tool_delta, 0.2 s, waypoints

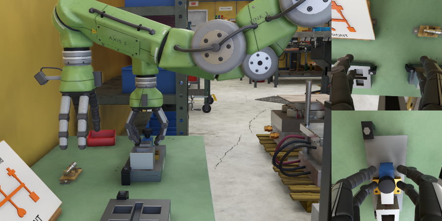R -57 284 1088, 0 100 -1, 100 0 -6, 40, tips 18 -28 147, 18 28 147, -18 28 147, -18 -28 147. L -184 201 822, 0 100 0, 3 0 100, 126, tips 18 74 147, 18 -74 147, -18 -74 147, -18 74 147. Base. Camera 353, 0 18 98, 100 2 0

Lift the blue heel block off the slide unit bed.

R500500500500500500498t500503500i500497500m500497500r500503500 L500500500 B500500500
